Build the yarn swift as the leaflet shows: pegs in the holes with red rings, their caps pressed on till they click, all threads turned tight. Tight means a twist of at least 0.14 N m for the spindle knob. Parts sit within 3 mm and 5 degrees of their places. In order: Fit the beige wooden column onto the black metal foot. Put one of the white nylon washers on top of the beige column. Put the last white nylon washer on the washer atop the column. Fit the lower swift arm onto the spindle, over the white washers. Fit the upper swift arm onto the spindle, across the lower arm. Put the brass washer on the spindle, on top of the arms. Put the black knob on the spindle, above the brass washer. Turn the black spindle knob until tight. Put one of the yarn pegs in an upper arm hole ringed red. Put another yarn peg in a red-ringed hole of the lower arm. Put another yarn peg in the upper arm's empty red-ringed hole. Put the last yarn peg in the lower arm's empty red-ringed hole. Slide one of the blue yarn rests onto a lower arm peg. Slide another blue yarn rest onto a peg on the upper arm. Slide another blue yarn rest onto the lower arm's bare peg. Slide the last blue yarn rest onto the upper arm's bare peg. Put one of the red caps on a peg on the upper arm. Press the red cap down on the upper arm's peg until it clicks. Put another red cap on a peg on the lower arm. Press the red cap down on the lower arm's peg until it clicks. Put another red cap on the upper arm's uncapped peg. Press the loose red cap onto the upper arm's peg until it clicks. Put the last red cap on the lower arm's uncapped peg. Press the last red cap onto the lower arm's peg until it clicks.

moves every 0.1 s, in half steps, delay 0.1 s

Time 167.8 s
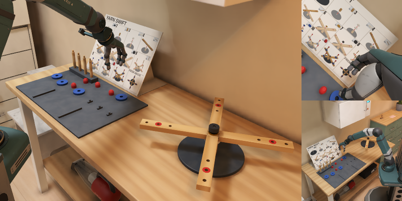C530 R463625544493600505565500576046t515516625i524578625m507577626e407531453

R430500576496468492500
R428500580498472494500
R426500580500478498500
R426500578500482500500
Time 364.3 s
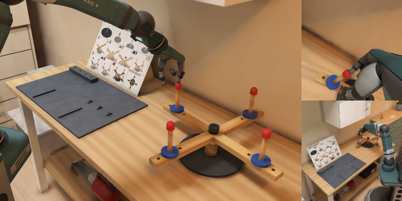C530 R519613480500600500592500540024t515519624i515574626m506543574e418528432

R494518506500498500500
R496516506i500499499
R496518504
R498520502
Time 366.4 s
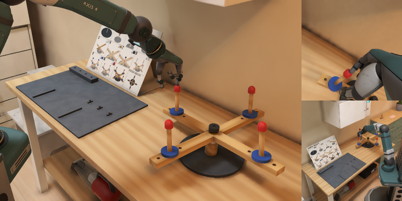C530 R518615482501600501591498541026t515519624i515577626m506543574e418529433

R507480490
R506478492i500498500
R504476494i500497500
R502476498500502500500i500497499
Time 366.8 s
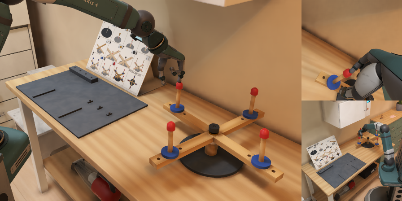C530 R519611480500600500592500540026t515519624i515577626m506543574e418528432

R502478498i500497499
R500488500500500500500
R500496500
hold
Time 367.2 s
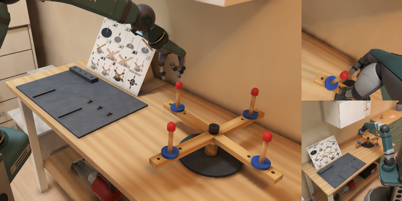C530 R519607480500600500592500540024t515519624i515574626m506543574e417528431

hold
R498498500t500499500i500501500
R494478498t500490500i500510500
R486458493i500510500
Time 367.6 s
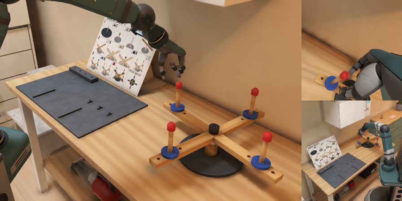C530 R519607480500600500592500540025t515519624i515575626m506543574e416528431

R467456484
R447468475
R442478473
R451486477
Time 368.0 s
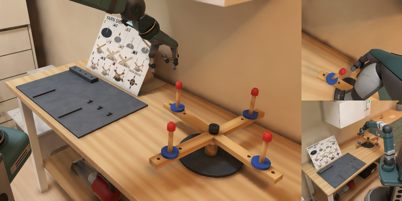C530 R510599476501600500592499540039t515510624i515584625m506543574e408524428

R473496487
R492500496
hold
hold
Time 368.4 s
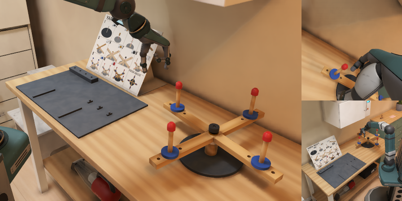C530 R505597474500600500592500540039t515509624i515584625m506543574e401522425

hold
hold
hold
hold
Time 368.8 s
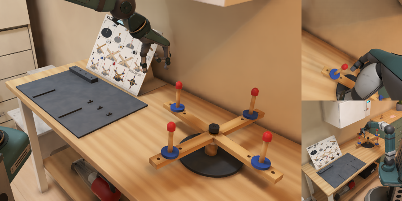C530 R505597474500600500592500540039t515509624i515584625m506543574e402522425

hold
hold
hold
hold
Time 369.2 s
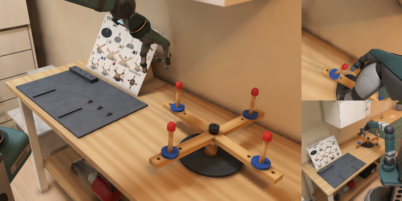C530 R505597474500600500592500540039t515509624i515584625m506543574e402522425

done
